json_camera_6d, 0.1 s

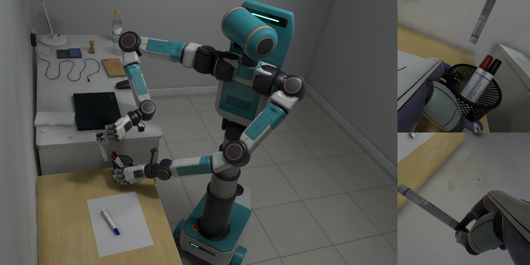R -405 13 1612, -99 16 6, 5 61 -79, 0, tips 16 43 120, 15 67 122, 7 33 71, -8 29 64, -17 31 57. L -344 162 1766, -61 -6 79, 77 -29 57, 78, tips 15 -4 122, 21 -100 120, 5 -93 123, -12 -93 120, -28 -92 103. Camera 1267, 13 -80 -59
{"right": {"position": [-0.405, 0.013, 1.612], "rotation": [0.162, 0.776, 0.609, 0.050, 0.610, -0.791], "gripper": 0.000, "thumb": [0.016, 0.043, 0.120], "index": [0.015, 0.067, 0.122], "middle": [0.007, 0.033, 0.071], "ring": [-0.008, 0.029, 0.064], "little": [-0.017, 0.031, 0.057]}, "left": {"position": [-0.344, 0.162, 1.766], "rotation": [-0.193, -0.956, -0.222, 0.772, -0.288, 0.567], "gripper": 0.078, "thumb": [0.015, -0.004, 0.122], "index": [0.021, -0.100, 0.120], "middle": [0.005, -0.093, 0.123], "ring": [-0.012, -0.093, 0.120], "little": [-0.028, -0.092, 0.103]}}

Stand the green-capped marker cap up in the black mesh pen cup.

{"right": {"position": [-0.382, 0.010, 1.616], "rotation": [0.132, 0.761, 0.635, 0.206, 0.606, -0.768], "gripper": 0.000, "thumb": [0.018, 0.057, 0.114], "index": [0.017, 0.053, 0.119], "middle": [0.007, 0.033, 0.071], "ring": [-0.008, 0.028, 0.064], "little": [-0.017, 0.031, 0.057]}, "left": {"position": [-0.344, 0.162, 1.766], "rotation": [-0.194, -0.955, -0.223, 0.771, -0.289, 0.568], "gripper": 0.063, "thumb": [0.016, -0.022, 0.121], "index": [0.022, -0.096, 0.121], "middle": [0.004, -0.084, 0.123], "ring": [-0.012, -0.092, 0.120], "little": [-0.028, -0.092, 0.103]}}
